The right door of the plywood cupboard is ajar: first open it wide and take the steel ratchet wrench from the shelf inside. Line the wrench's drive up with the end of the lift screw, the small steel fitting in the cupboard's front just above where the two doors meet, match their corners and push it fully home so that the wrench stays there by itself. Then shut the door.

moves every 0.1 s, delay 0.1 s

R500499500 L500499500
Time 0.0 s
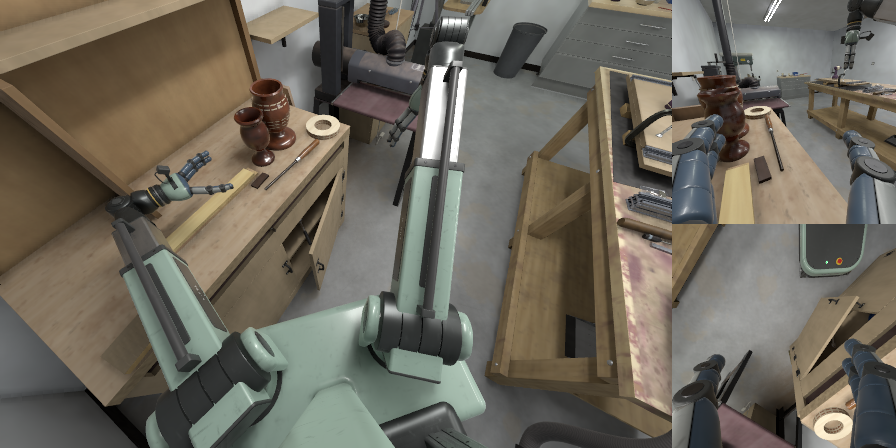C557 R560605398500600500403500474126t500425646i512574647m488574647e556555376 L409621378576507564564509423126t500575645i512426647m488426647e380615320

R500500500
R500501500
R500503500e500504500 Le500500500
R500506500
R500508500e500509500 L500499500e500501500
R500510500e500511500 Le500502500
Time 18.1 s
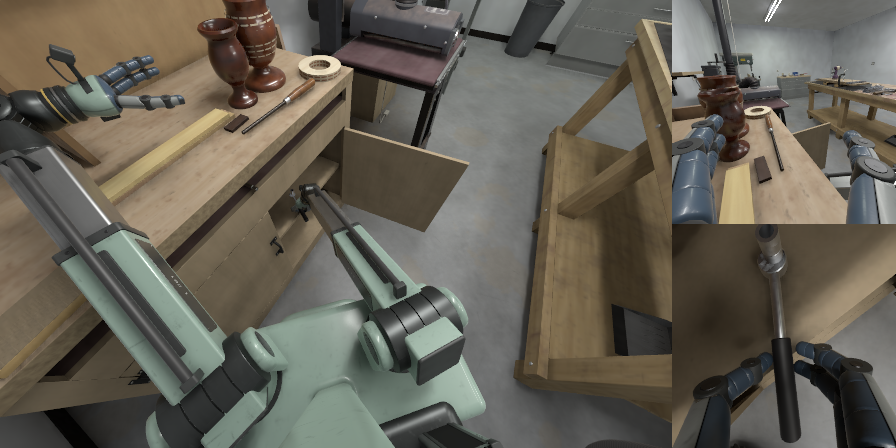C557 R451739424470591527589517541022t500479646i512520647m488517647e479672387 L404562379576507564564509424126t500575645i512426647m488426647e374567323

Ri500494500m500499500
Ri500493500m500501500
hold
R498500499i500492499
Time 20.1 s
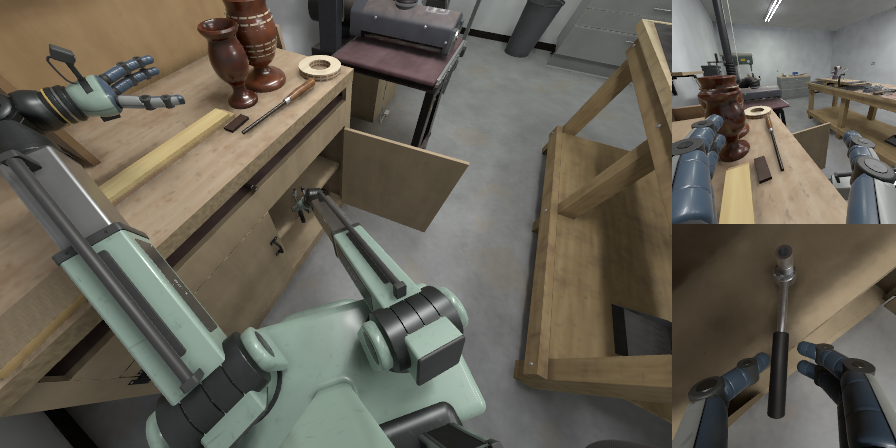C557 R453733421466587537589516542036t500473645i512526647m488526646e483669378 L404562379576507564564509424126t500575645i512426647m488426647e374567323

R496499499499504498500
R496499499500504498500
R497499500500504498500
R497499500500504499500
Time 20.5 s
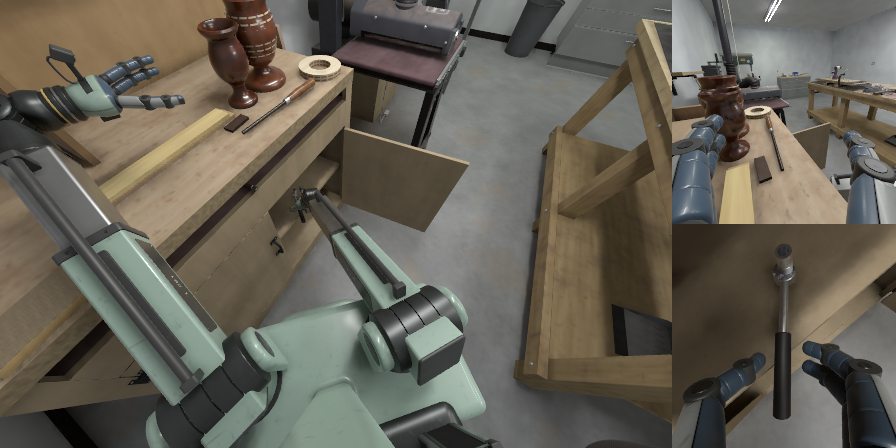C557 R452733421470587538591515538039t500471645i512528647m488528646e480669377 L404562379576507564564509424126t500575645i512426647m488426647e374567323

R497499500499504499500
R497500500499503498500
R497503501498502498500
R498507502497501498500
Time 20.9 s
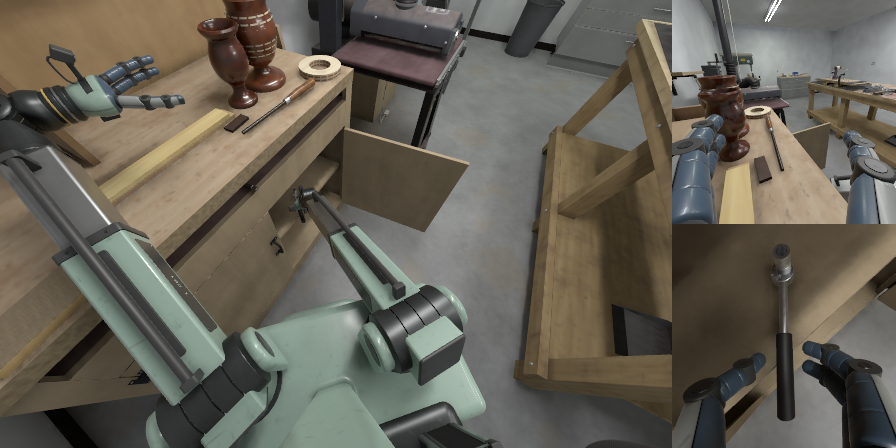C557 R451733421473588538593514535039t500471645i512528647m488528646e478669378 L404562379576507564564509424126t500575645i512426647m488426647e374567323

R498510504496500498500
R498513504495500498500
R498514505494500498500
R499513504495500499500
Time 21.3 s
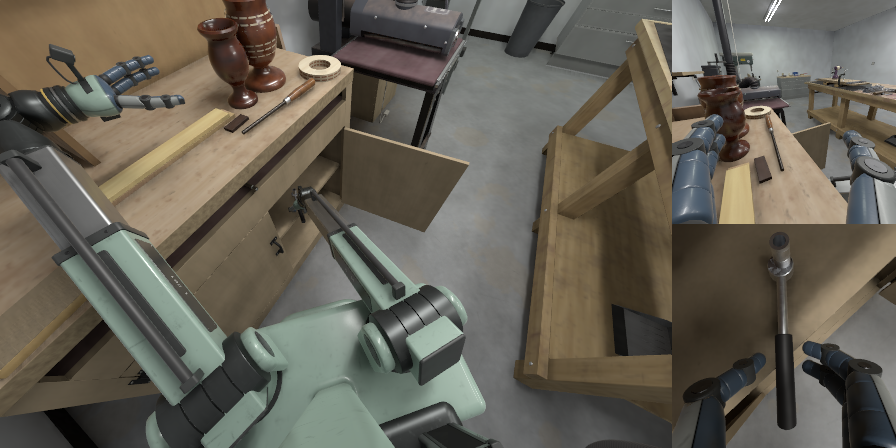C557 R450737422474591534593514534039t500471645i512528647m488528646e476671381 L404562379576507564564509424126t500575645i512426647m488426647e374567323

R499509503496500499500
hold
hold
hold
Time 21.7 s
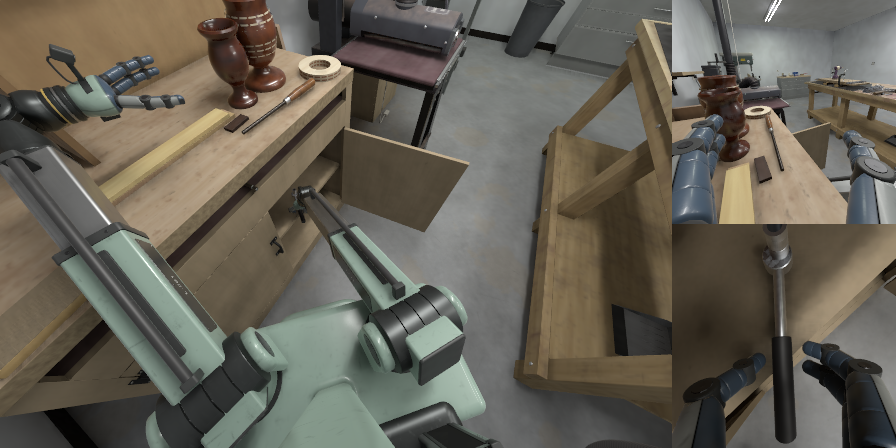C557 R450740423475592531593514533039t500471645i512528647m488528646e475673384 L404562379576507564564509424126t500575645i512426647m488426647e374567323

hold
Rt500505500i500495500m500495500
hold
Rt500505500i500499500
Rt500505500i500500499m500495500
Rt500505500
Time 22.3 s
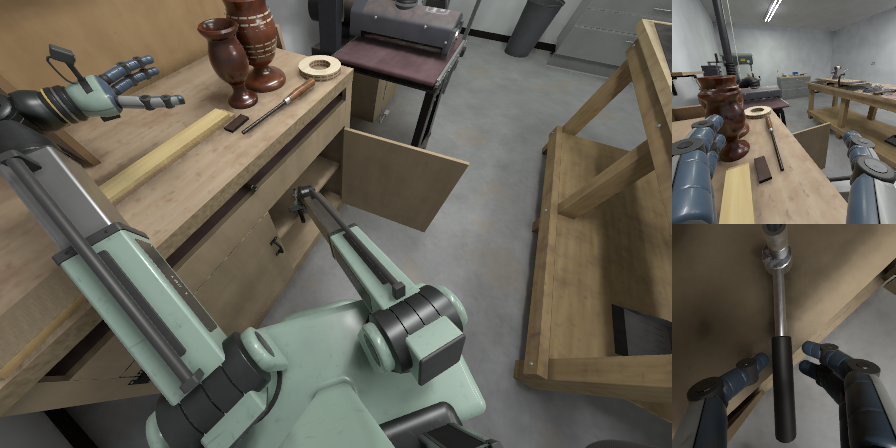C557 R450739423475592531593514533033t500475646i512528647m488523646e475673384 L404562379576507564564509424126t500575645i512426647m488426647e374567323

Rt500505500m500496500
Rt500506500m500496500
Rm500496500
Rt500506499m500496500
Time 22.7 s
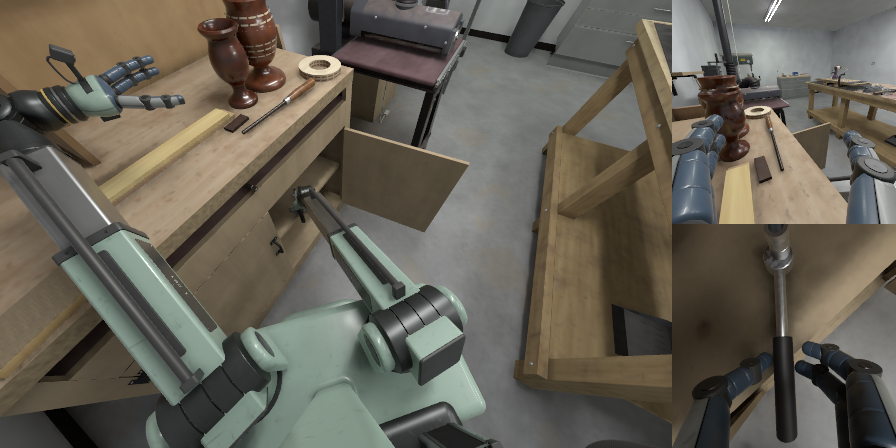C557 R450739423475592531593514533026t500479646i512528646m488518646e475672384 L404562379576507564564509424126t500575645i512426647m488426647e374567323

Rt500507499m500495500
hold
Rt500503499i500499500m500498499
Rt500515493i500489497m500489495
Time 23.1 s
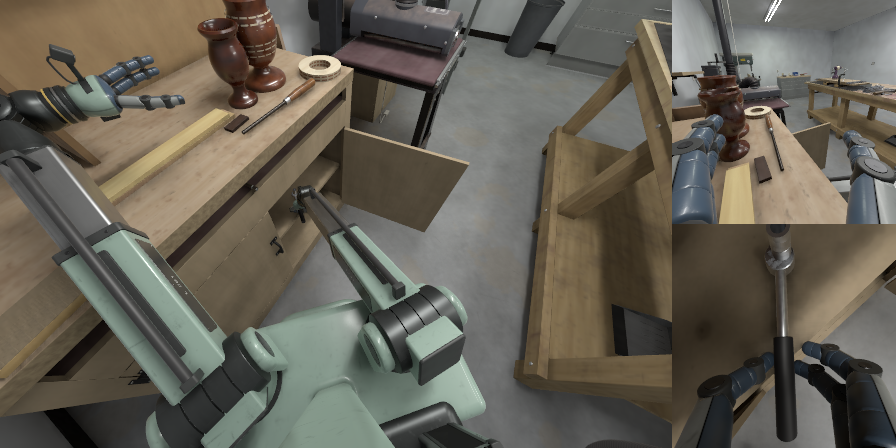C557 R450739423475592531593514534023t500482646i512528646m488516647e475672384 L404562379576507564564509424126t500575645i512426647m488426647e374567323

Rt500526486i500480494m500480491
Rt500531482i500477492m500476488
Rt500527485i500484494m500474487
Rt500527485i500483494m500473486
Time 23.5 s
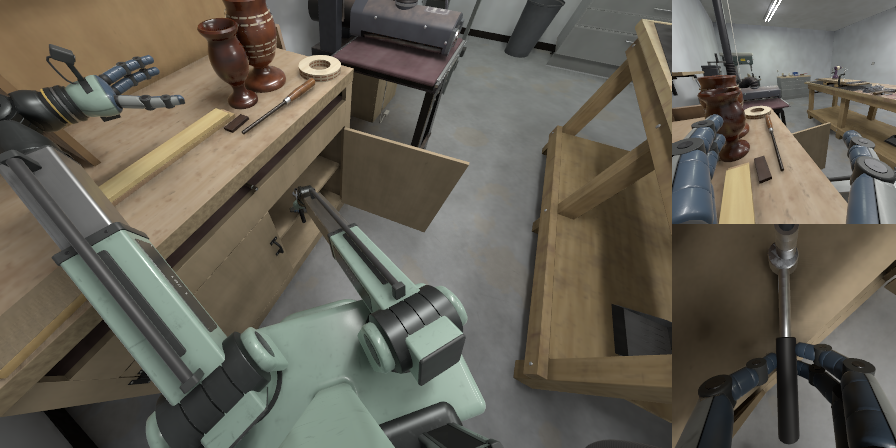C557 R450739423475592531593514533013t500486644i512519644m488515646e475673384 L404562379576507564564509424126t500575645i512426647m488426647e374567323

Rm500473487
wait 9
Rt500526486m500472486
hold
hold
R503494497503500501500
R505489494507500502500
R507483492510500503500t500524488i500485494m500474487
R507481491510500504500t500518492i500489496m500478490
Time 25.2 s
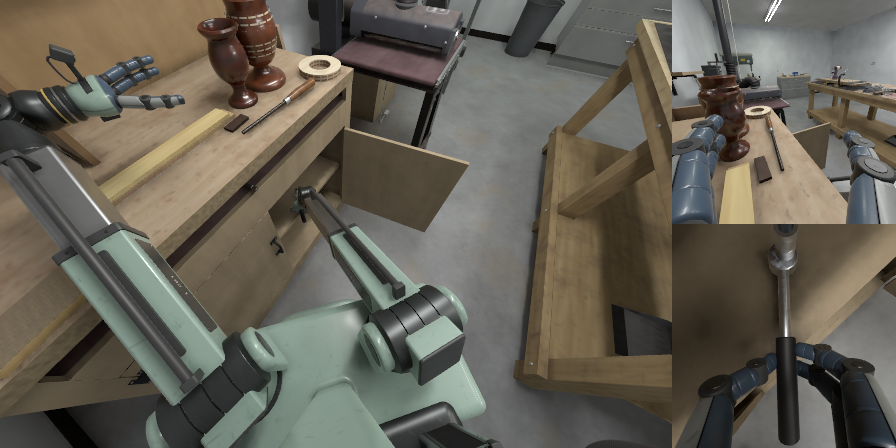C557 R451738422474590534593514534013t500486644i512519644m488515646e477672380 L404562379576507564564509424126t500575645i512426647m488426647e374567323

R505485493508500503500t500518493i500490497m500479491
R503490496
Rt500522490i500487496m500477490
Rt500525487i500485494m500475488
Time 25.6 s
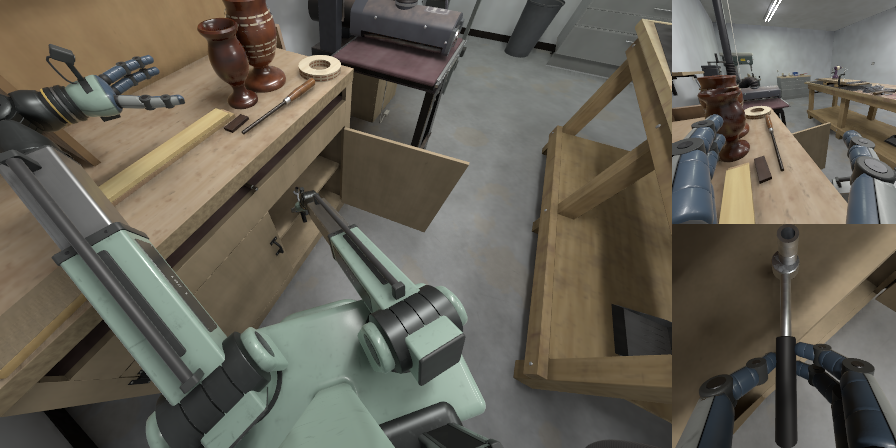C557 R452734420472587541593514535014t500486645i512519645m488515646e479670375 L404562379576507564564509424126t500575645i512426647m488426647e374567323

Rt500527485i500482493m500473487
hold
R502497498 Lt500495500i500506500m500506500
R508494491503500501500 Lt500488500i500512500m500512500
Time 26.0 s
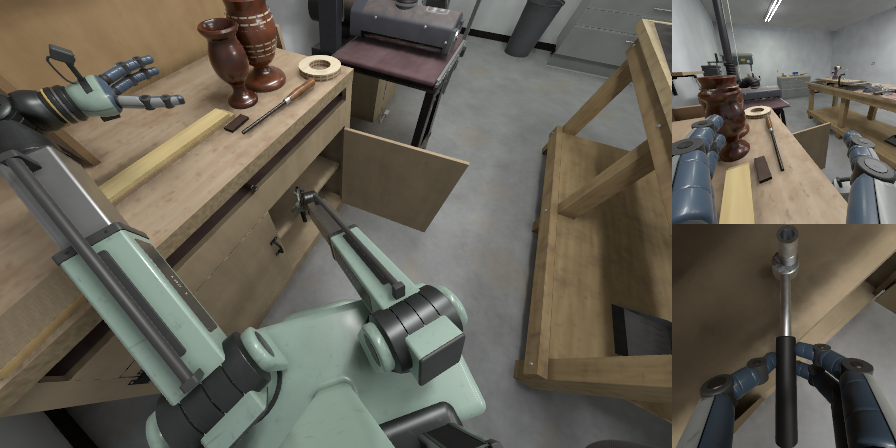C557 R452734420472587541593514535013t500486645i512518645m488515646e480670375 L404562379576507564564509424126t500574646i512428647m488428647e374567323

R515489482506500502500 Lt500488500i500512500m500512500
R524479474511502506500 Lt500490500i500511500m500511500
R531468471514504511500 Lt500493500i500511500m500511500
R538455479513507519500 Lt500495500i500511500m500511500
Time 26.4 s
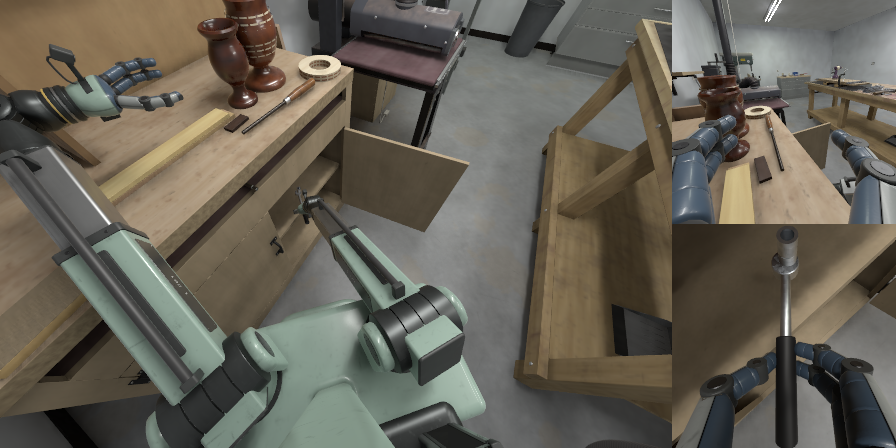C557 R458729414468581549592515535013t500486645i512518645m488515646e487668364 L404562379576507564564509424099t500560646i512443647m488443647e374567323

R545447489510510524500 Lt500495500i500511500m500511500
R555446490504509527500 Lt500494500i500511500m500511500
R562449482499505527500 Lt500492500i500510500m500510500
R557447468497497529500 Lt500491500i500504500m500504500
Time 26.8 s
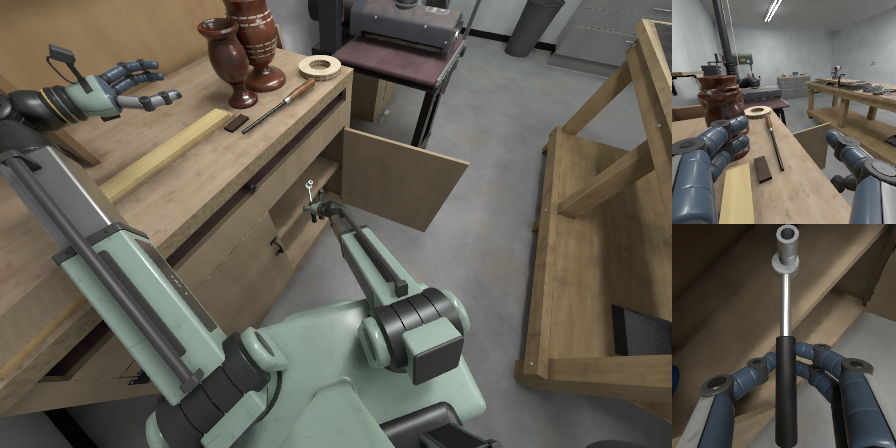C557 R470715411456569557590533529013t500486645i512518645m488515646e501662356 L404562379576507564564509423081t500554646i512455647m488455647e374567323

R545442458498489531500 Lt500491500i500503500m500503500
R528433454502483533500 Lt500492500i500502500m500502500
R514427454507479534500 Lt500496499i500507499m500507499
R503422457511478533500 Lt500499500i500501500m500501500
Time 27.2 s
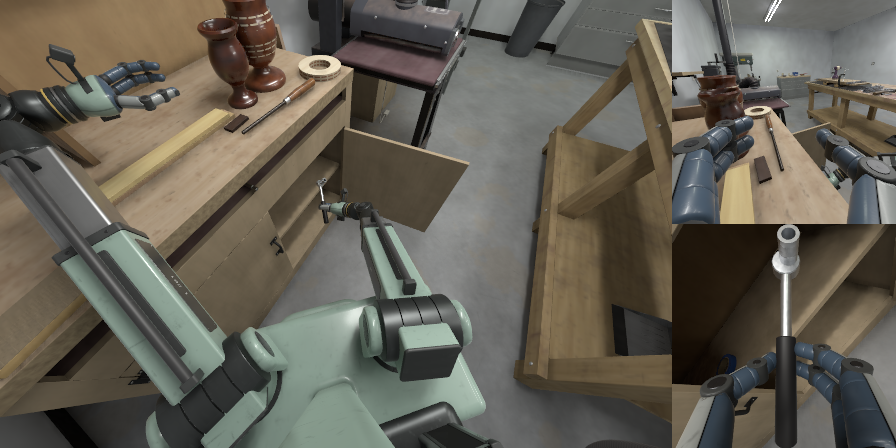C557 R484695396427549548568563538013t500486645i512518645m488515646e529653345 L404562379576507564564509423065t500543646i512461647m488461647e374567323

R496420460515478532500 Lt500492499i500506499m500506499
R492419463517478532500 Lt500498500i500498500m500498500
R489420465519479531500 L502500500
R487420466520479531500 L511504498496501500500
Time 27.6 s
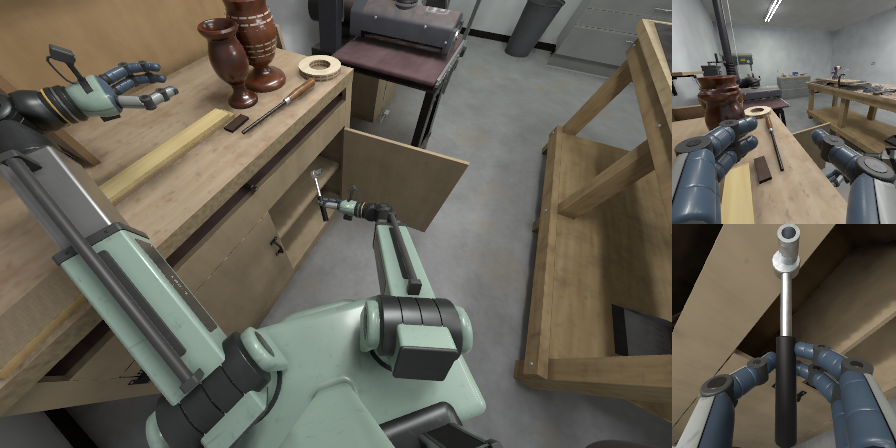C557 R481670384407515535534571561013t500486645i512518645m488515646e536650341 L404562379576507564564509423061t500540645i512462646m488462646e374567323

R485421468520479531500t500526486i500482492 L523509497492503501500
R481422469520479531500 L539517494486505502500t500501500
R477423471520479532500 L553524492481506503500
R471425473519479532500 L564531489476507504500
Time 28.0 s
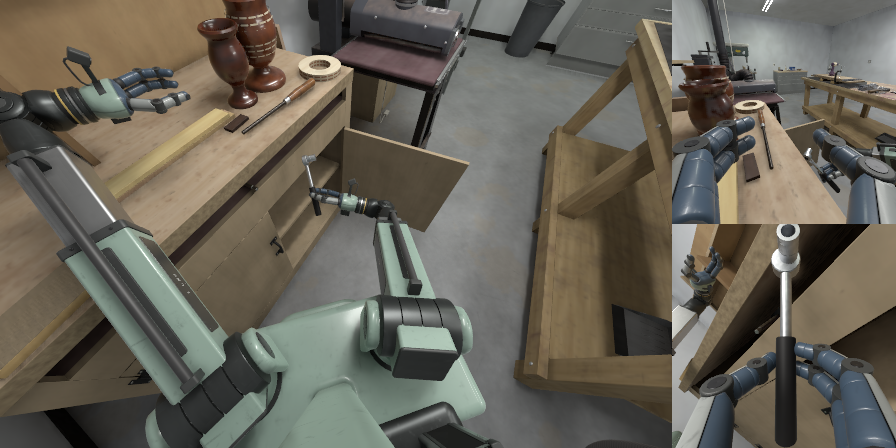C557 R476646374403479513497562579013t500486645i512518644m488515646e534648343 L414567378579515560561501420063t500541646i512460646m488460646e381567324

R465427476517479532500 L571535486472507504500
R461434479514480530500 L570535486471507503500
R460442482511482527500 L565532486473506501500
R464453486508485522500 L554526489477504500500
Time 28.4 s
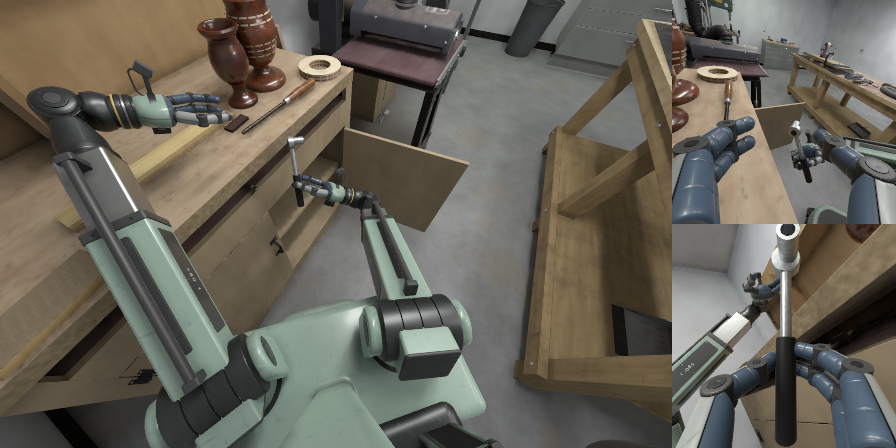C557 R465624367415450488463542583013t500486645i512518644m488515646e520645351 L435578373582533547555479419063t500541646i512460646m488460646e397568325

R471464489505489517500 L541520491481503499500
R481477493503493511500 L526512495
L514506497
hold
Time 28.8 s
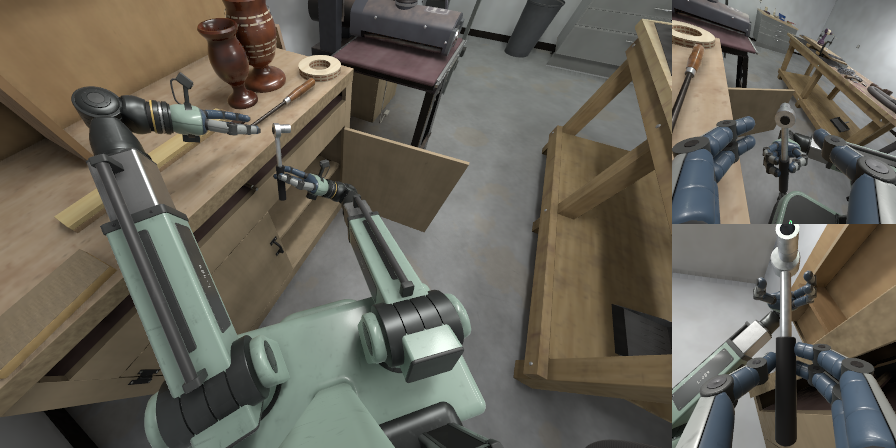C557 R458615364425439477450532580013t500486645i512518644m488515646e509644355 L445583371583539539553466422063t500541646i512460646m488460646e405569327

hold
hold
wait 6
L508502504499501501500t500495500i500505500m500505500
L516506507498502501500
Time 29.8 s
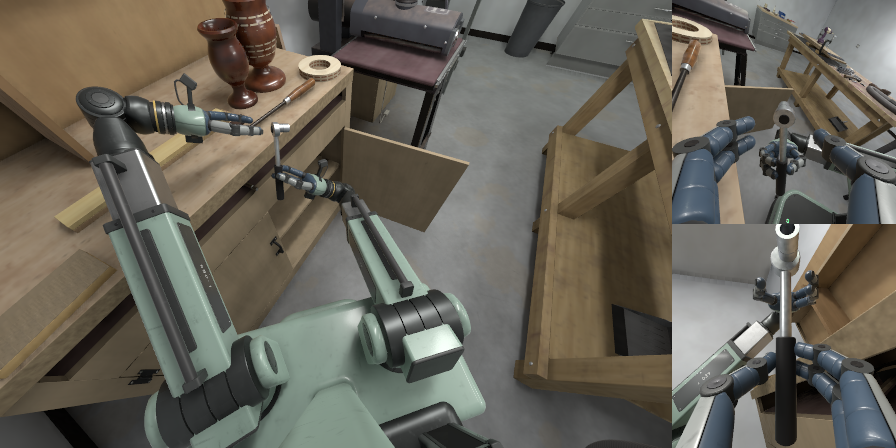C557 R457615364425438477449531580013t500486645i512518644m488515646e509644355 L446583371583540539553466422063t500541646i512461646m488461646e406569327

L523509511497503502500t500495500i500505500m500505500
L527511512497503502500t500495500i500505500m500505500
L527510513498503502500t500495500i500505500m500505500
L524510511498502502500t500495500i500505500m500505500
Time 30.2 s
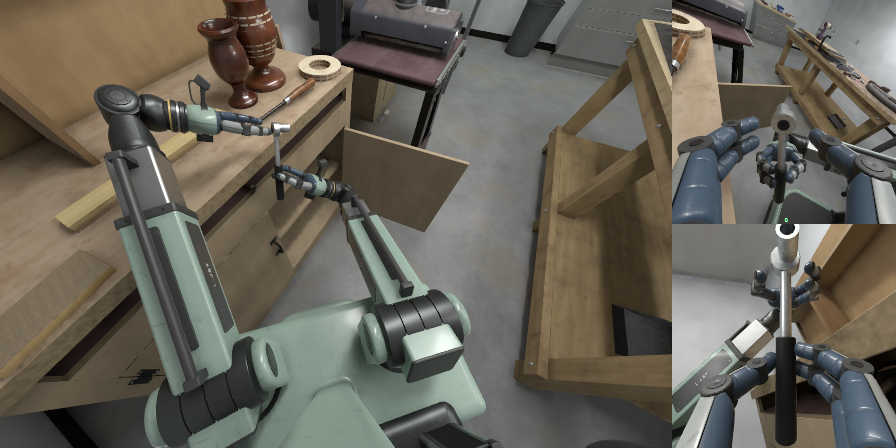C557 R457615364425438477449531580013t500486645i512518644m488515646e509644355 L453586374583542535551464422050t500534646i512467646m488467646e412571332

L517507508t500495500i500505500m500505500
L509504504499501501500t500495500i500505500m500505500
Lt500495500i500505500m500505500
Lt500495500i500505500m500505500
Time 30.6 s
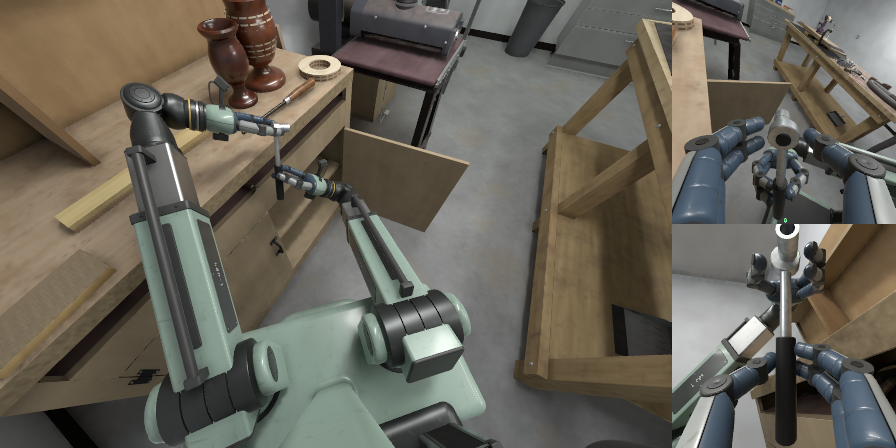C557 R457615364425438477449531580013t500486645i512518644m488515646e509644355 L458589376583544533550464422038t500528646i512472646m488472646e415571334

L501499500t500495500i500505500m500505500
Lt500495500i500505500m500505500
Lt500495500i500505500m500505500
L500499500t500500499i500501500m500505500
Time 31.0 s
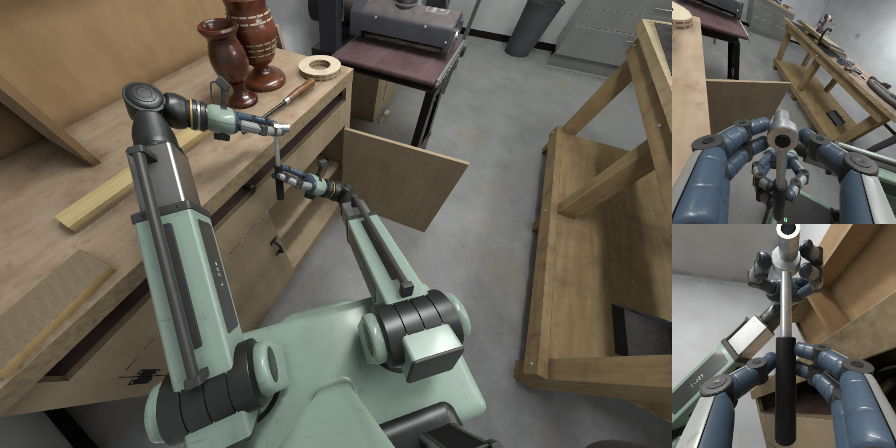C557 R457615364425438477449531580013t500486645i512518644m488515646e509644355 L458589376583544533550464421028t500523646i512477647m488478646e415571335

Li500499500m500505500
Lt500491497i500506498m500504498
Lt500479492i500515495m500511495
Lt500477492i500516495m500513495
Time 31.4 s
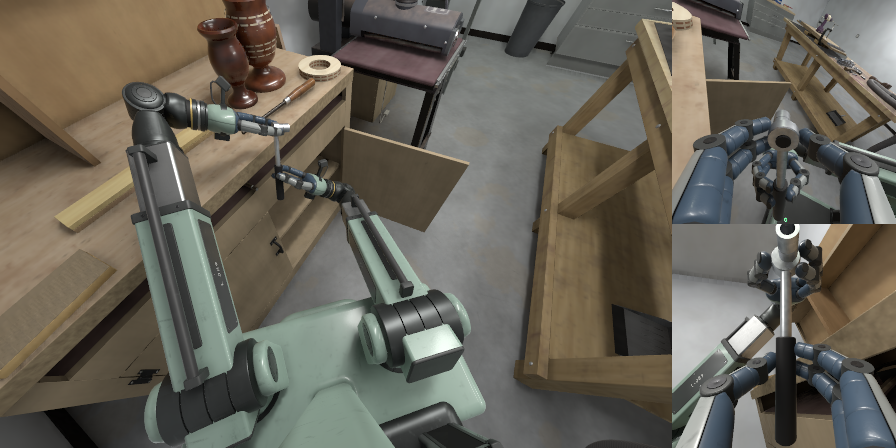C557 R457615364425438477449531580013t500486645i512518644m488515646e509644355 L458589376583544533550464421025t500522645i512478646m488481646e415571335

Lt500478491i500517494m500515494
Lt500477491i500519494m500517494
Lt500475489i500521493m500519493
hold
Lt500472487i500523491m500521492
Lt500469484i500526489m500524490
Rt500520491i500486494m500479491
Rt500507497i500495498m500493497
Rt500499500i500501500m500501500
Rt500497500i500503500m500503500
Rt500495500i500504500m500504500
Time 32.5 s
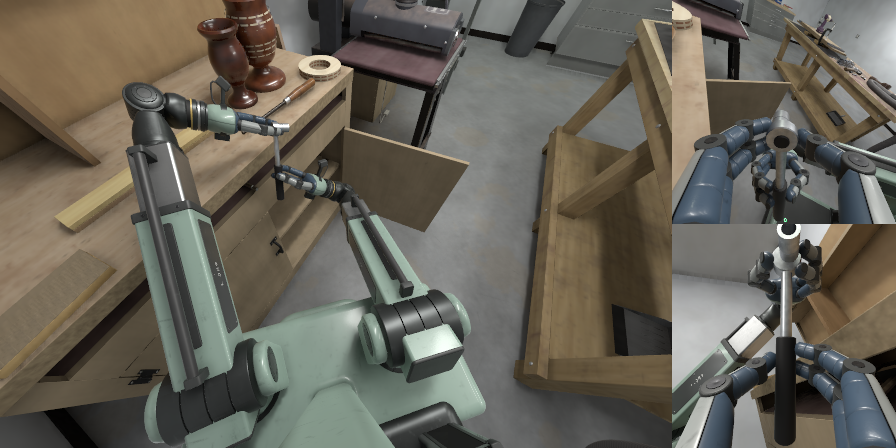C557 R457615364425438477449531580017t500484645i512520644m488517646e509644355 L458589376583544533550464422023t500520645i512479646m488481646e415571335

Rt500485500i500513502m500513500
Rt500487500i500516502m500513500
Rt500492500i500510502m500508500
Ri500500501
